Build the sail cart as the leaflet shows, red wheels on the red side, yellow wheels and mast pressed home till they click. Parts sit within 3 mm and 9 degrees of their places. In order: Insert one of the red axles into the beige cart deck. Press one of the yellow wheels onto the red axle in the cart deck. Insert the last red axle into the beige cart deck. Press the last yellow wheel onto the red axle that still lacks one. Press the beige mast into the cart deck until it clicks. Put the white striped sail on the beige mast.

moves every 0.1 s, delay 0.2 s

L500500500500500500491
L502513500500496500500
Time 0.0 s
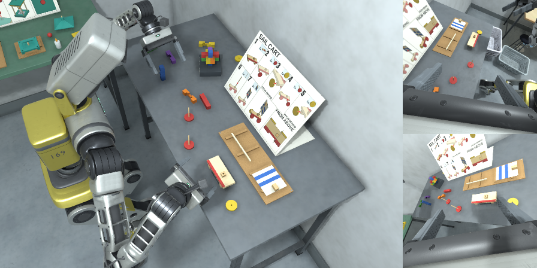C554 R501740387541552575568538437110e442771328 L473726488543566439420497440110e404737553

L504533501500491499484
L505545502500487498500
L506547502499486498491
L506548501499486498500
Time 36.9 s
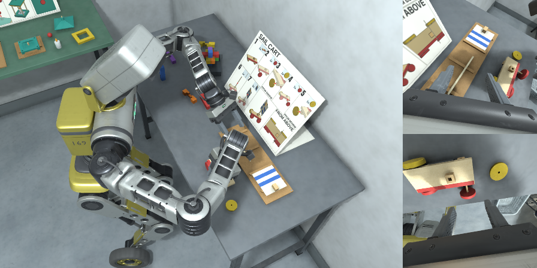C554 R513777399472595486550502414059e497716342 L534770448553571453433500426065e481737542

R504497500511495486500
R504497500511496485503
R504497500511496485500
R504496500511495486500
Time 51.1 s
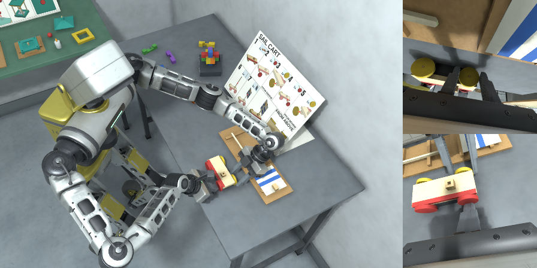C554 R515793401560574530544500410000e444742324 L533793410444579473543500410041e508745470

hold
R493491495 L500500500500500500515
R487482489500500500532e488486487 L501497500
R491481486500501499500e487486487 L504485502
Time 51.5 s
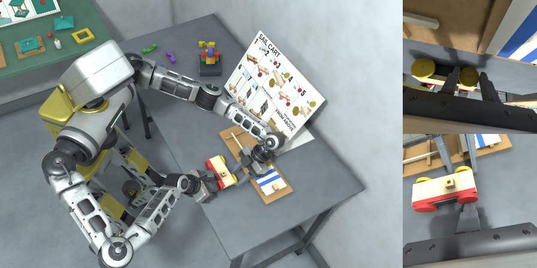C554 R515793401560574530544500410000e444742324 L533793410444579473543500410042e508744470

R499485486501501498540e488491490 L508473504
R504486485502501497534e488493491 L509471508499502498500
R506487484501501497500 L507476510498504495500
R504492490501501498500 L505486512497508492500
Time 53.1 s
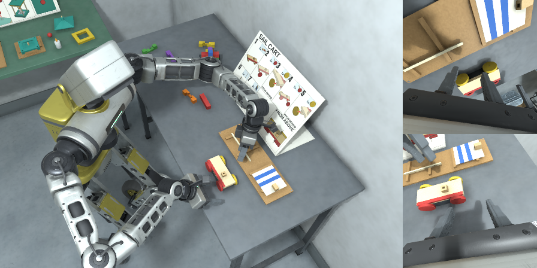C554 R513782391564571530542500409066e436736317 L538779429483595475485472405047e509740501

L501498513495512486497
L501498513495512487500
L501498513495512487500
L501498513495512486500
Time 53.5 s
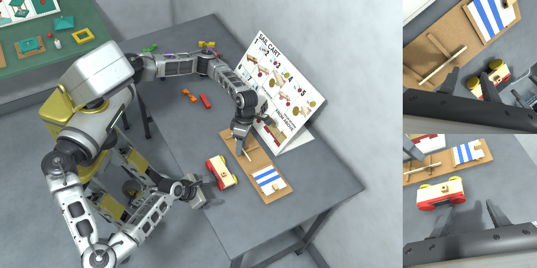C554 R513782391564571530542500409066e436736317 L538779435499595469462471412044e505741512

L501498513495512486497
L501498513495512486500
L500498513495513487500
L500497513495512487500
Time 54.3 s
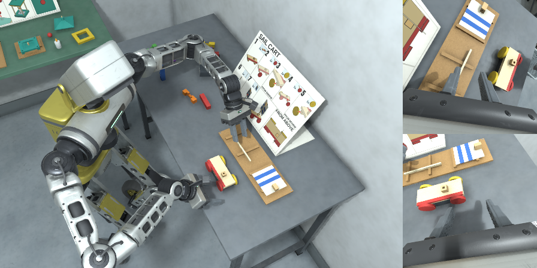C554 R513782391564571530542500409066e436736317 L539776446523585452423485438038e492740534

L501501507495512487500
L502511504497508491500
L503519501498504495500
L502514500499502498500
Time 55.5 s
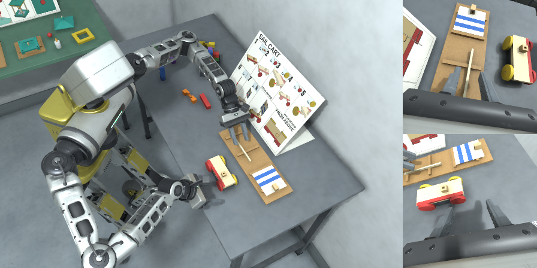C554 R513782391564571530542500409066e436736317 L540785447530574440410500455038e484741540

L503512494
L502508496
L501504499
hold
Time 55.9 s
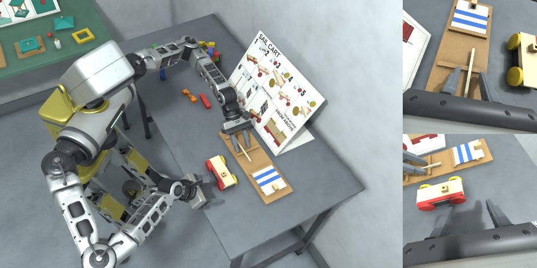C554 R513782391564571530542500409066e436736317 L542792444530574440411500455038e487745537

hold
L500499500500500500462
hold
hold
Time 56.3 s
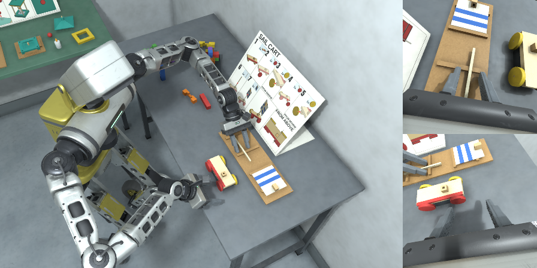C554 R513782391564571530542500409066e436736317 L542793444530574440411500455035e487746537

hold
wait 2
L500486499
L499472497500499501500
L497473495502497504500
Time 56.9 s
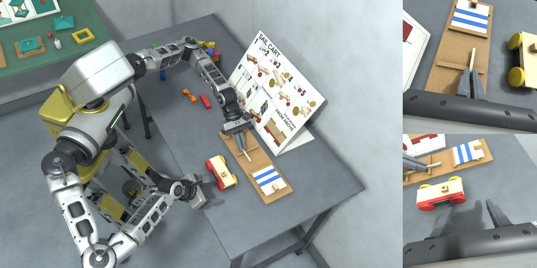C554 R513782391564571530542500409066e436736317 L542793444530574440411500455004e487746537

L496483493503494507500
L496490492504492511500
L495494493504490514500e514497485
L495495494505489514500
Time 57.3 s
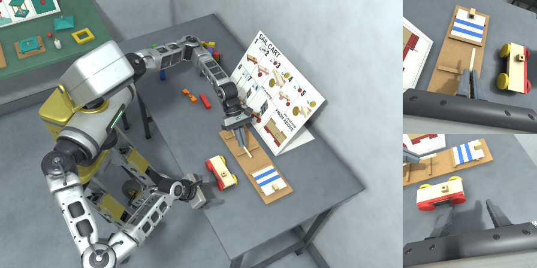C554 R513782391564571530542500409066e436736317 L541783442528577443413496451004e489744535

L495495494505489514500
L495495492505490514500
L495495492505490514500
L494495492505489515500
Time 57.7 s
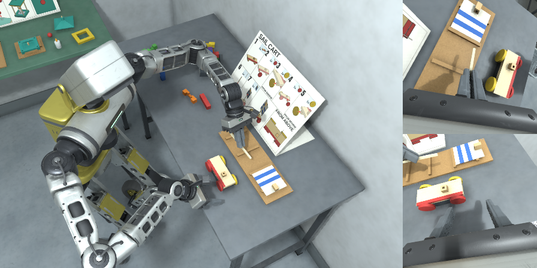C554 R513782391564571530542500409066e436736317 L539780439519586452424482437004e495743528

L493495491505489515500
L494495490505489514500
L494495491505490514500
L493494491505490514500
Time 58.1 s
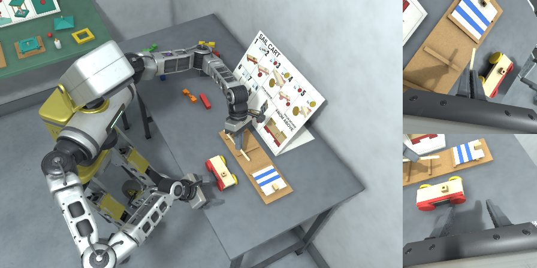C554 R513782391564571530542500409066e436736317 L537778435506592461441472425004e501742519

L493494491505489514500
L493494490505489514500
L494494490505490514500
L493494490505490514500
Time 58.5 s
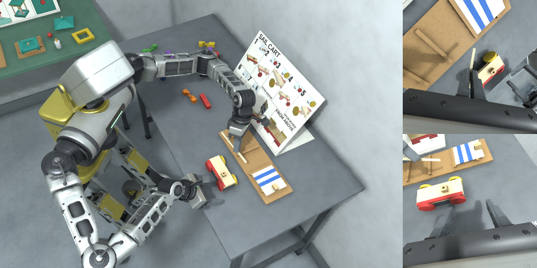C554 R513782391564571530542500409066e436736317 L534776431494594467458467415004e506741511

L493493490505489514500
L493493490505489514500
L494493490505489514500
L494493490505489514500
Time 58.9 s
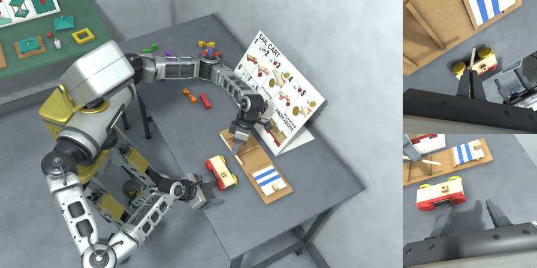C554 R513782391564571530542500409066e436736317 L531773426476593472482467407004e508739502

L493493490505490515500
L493493490504490515500
L494492489504489514500
L494492489505489514500
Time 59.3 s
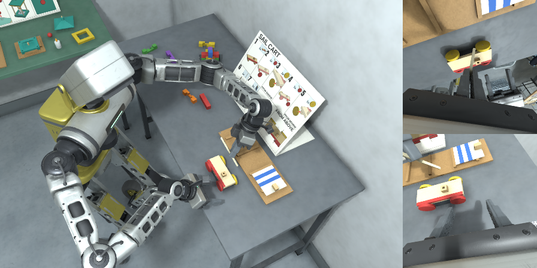C554 R513782391564571530542500409066e436736317 L528770422460588474505473404004e510738494

L494492489505490514500
L494493490505490514500
L494494490505489514500
L494495491505489514500
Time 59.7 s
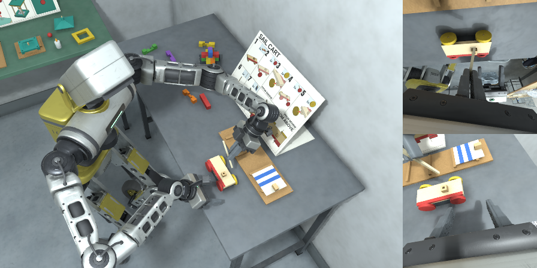C554 R513782391564571530542500409066e436736317 L525766417446579472525483405004e511738488

L495498492504490513500
L497506493503493509500
L498513494501497505500
L498510496
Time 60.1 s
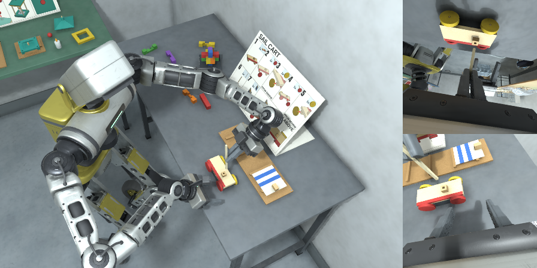C554 R513782391564571530542500409066e436736317 L523764413436569467542497409004e511739484

L499504499500500500500
hold
hold
hold
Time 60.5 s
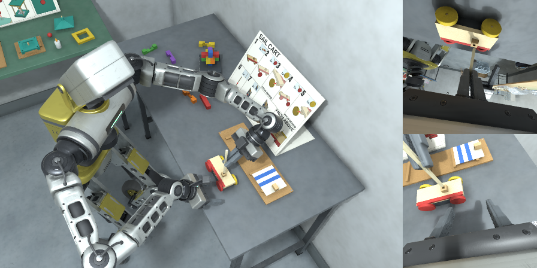C554 R513782391564571530542500409066e436736317 L522768411433566466545500411004e510741482

L500502500
L499503501500499500500
L499504501
L500505500
L500506499
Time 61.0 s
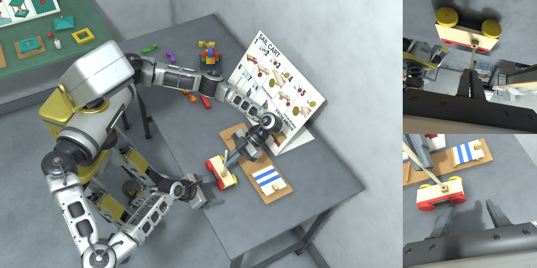C554 R513782391564571530542500409066e436736317 L522768412434567466545500411004e510741483

L500506500
L500506500
L500506500
L500506500
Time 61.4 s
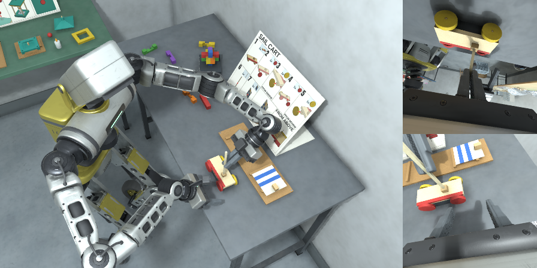C554 R513782391564571530542500409066e436736317 L522771412434567466546500411004e510742483

L500505500
L500505500
L500505500
L500504500
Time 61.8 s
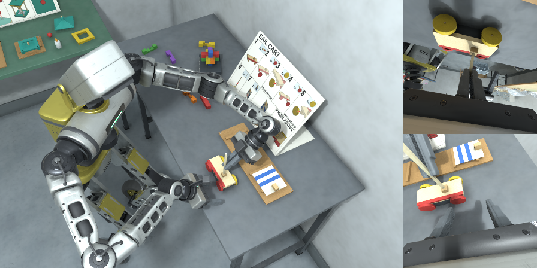C554 R513782391564571530542500409066e436736317 L522773412434567466546500411004e509744483

hold
hold
L500499500
L500498500
L500497500
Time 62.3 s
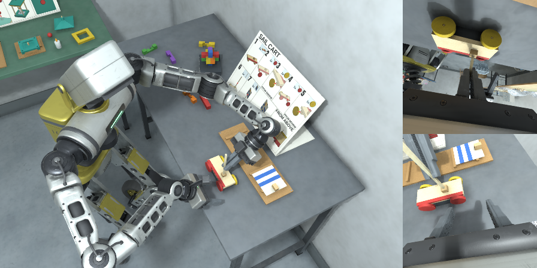C554 R513782391564571530542500409066e436736317 L522774412434567466546500411004e509744483

L500498500
hold
hold
L500501500
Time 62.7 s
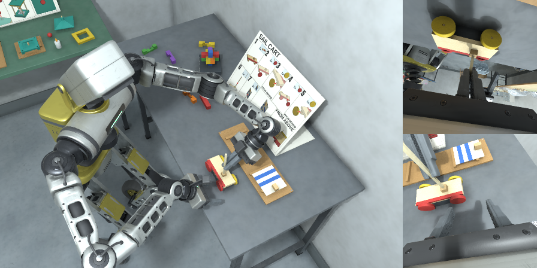C554 R513782391564571530542500409066e436736317 L522774412434567466546500411004e509744483

L500502500501500500515
L500502500
L500501500500500500500
hold
L502500501
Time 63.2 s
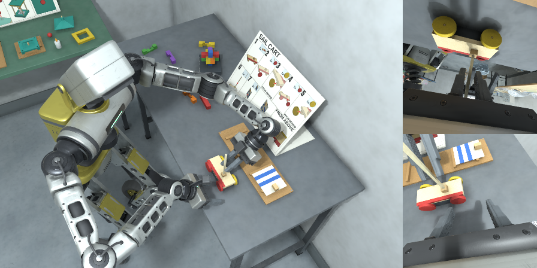C554 R513782391564571530542500409066e436736317 L522774412434567466546500411019e509744483

L513496505
L523494509500501499500
L522495508498505495500
L516498504497510491504
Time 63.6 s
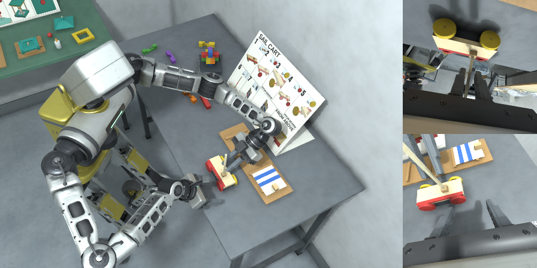C554 R513782391564571530542500409066e436736317 L524774413434567466546500411019e510743482

L513500501497512488500
L512501498496512488504
L512501498496512488500
L512501498496513487500
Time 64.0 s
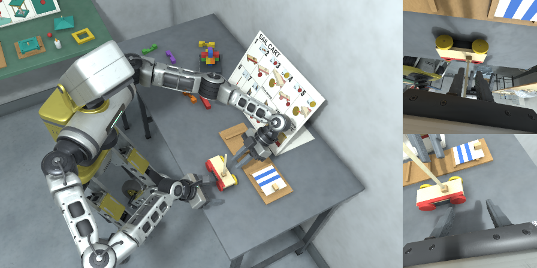C554 R513782391564571530542500409066e436736317 L532773415438573471534492406023e510737476

L512501498496513487500
L512501498496512487503
L513500498496512487500
L513500498496512488500
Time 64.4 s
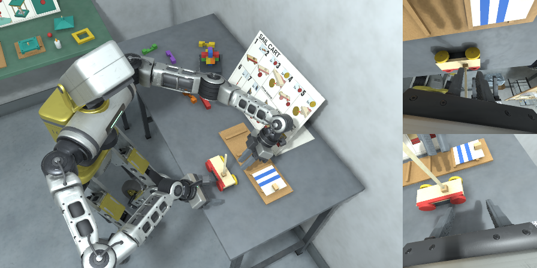C554 R513782391564571530542500409066e436736317 L537773414447581477515483403025e510733472

L512501497496512488500
L513500497496512487504
L513500497496513487500
L513500497495513488500
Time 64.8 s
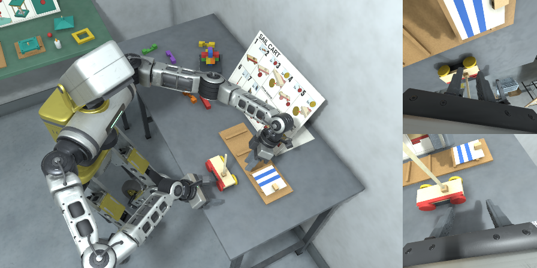C554 R513782391564571530542500409066e436736317 L543773413460590481491476403028e510731470

L512500497495512488500
L513500497496512488503
L513500497496512488500
L513500496496512487500
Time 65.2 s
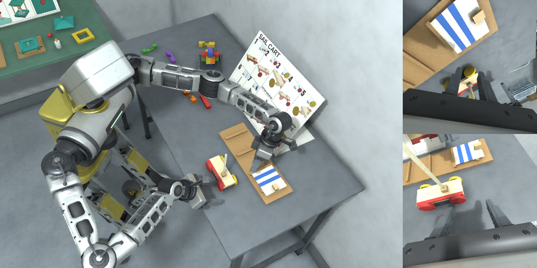C554 R513782391564571530542500409066e436736317 L549773412474595481468473409032e510729472

L513499497496512487500
L513499497496512488504
L513499497496512488500
L512499496495513488500
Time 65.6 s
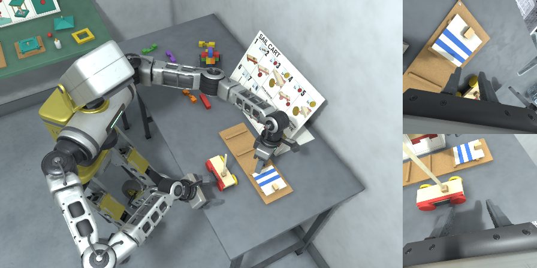C554 R513782391564571530542500409066e436736317 L554773411489597479446477419035e511729474

L512499496495513487500
L512500496496512487503
L511500496496512488500
L510500496496512488500
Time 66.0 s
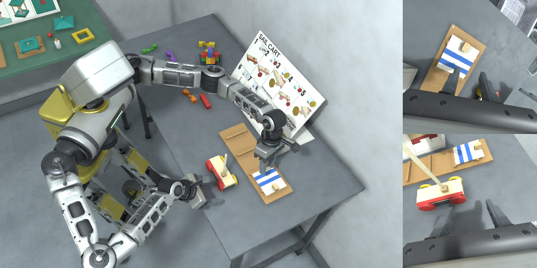C554 R513782391564571530542500409066e436736317 L560773409503596474428484432039e511729478

L509500497496512488500
L508503496496512489500
L510513494497507493500
L510521493499503497500
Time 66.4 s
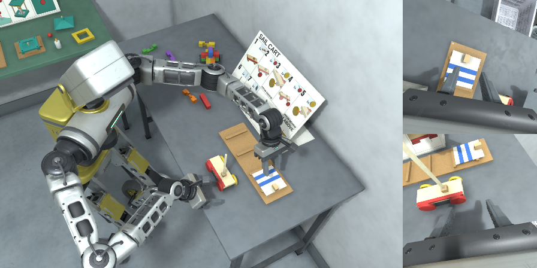C554 R513782391564571530542500409066e436736317 L564773407515593467415495448042e512731482

L506516495
L502505499
hold
hold
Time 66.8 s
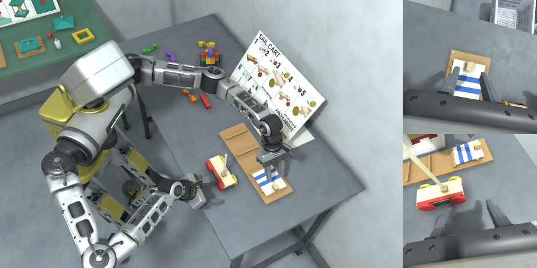C554 R513782391564571530542500409066e436736317 L568779405519591463411500454042e511734480

L501511496
L503520493
L503522492
L503518494
